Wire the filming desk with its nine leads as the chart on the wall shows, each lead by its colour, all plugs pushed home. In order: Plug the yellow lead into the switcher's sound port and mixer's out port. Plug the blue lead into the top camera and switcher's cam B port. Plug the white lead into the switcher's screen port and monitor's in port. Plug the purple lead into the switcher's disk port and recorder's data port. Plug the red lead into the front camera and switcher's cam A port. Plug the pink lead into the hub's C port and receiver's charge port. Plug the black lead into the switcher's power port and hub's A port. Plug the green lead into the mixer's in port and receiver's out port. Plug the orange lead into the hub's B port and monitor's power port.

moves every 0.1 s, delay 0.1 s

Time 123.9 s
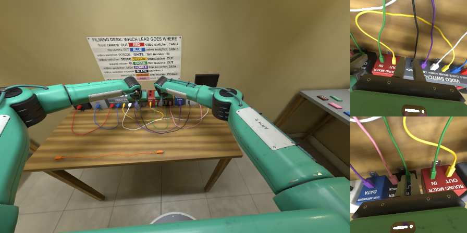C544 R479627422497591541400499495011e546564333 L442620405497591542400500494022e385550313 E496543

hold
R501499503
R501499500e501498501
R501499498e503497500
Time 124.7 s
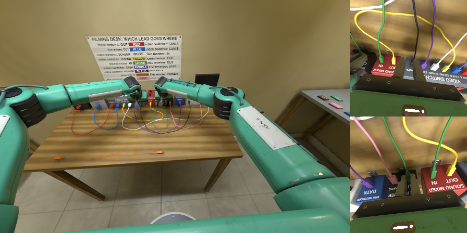C544 R480627421497591542400499495011e547563333 L442620405497591542400500494022e385550312 E496543

hold
hold
hold
R502498499 L501499498500500500497
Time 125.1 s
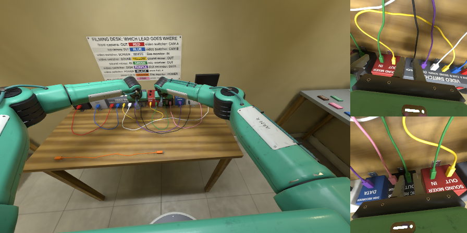C544 R480627421497591542400499495022e548563333 L442620404497591542400500494022e385550313 E496543

R502493496 L497499493500497500497
R502487492500500500512 L493499487500493500500
R504482484500502500500 L487499477500488500500
R508481475500505501500 L483500469500483500500
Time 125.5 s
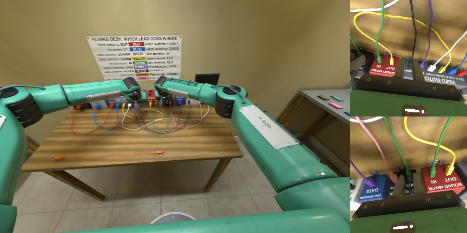C544 R480625419497591542400499495025e550561333 L441620402495591542401500489019e383550311 E496543

R515488467500510500500e526486502 L480500466500481500500e485495489
R519496461500514500500e525488500 L481499465500481500500e486493489
R520500459499516500500e524491499 L480500465500481500500
R521501459499516500500e521494499 L480500465499481500500
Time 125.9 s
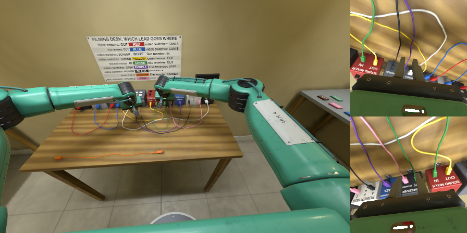C544 R485620406503590543400499509034e562554334 L432620388484590540407500462019e375546306 E496543

R521501459500516500500e519496499 L480500465499481500500
R521501458499516500500e519496498 L480500464499481500500
R521501458499516500500e516496498 L480500464500480500500
R520501458499516500500 L480500464500480500500
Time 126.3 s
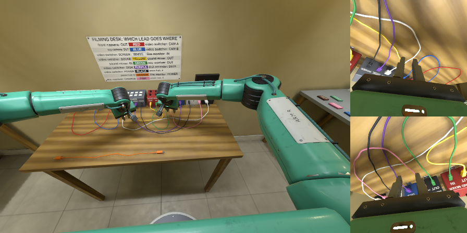C544 R494620388513591540405499532034e572551333 L423621373474591533422500437019e367546299 E496543

R520501458499516500500 L480500465499481501500
R521501458499517500500 L480500464499481501500
R520501458500517500500e511501498 L481500464499481500500
R520501457500516500500e510500498 L481501464500481500500
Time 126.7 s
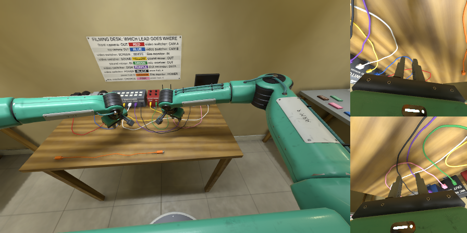C544 R502621370522591536416499554034e579550332 L414621357465590524444500417019e360546293 E496543

R520500457499516500500e510501498 L481501464500481500500
R521501458499516500500e510502497 L481500463499480500500
R520502457499516499500 L481500463499480500500e487505481
R520501458499516499500 L482500464499481500500
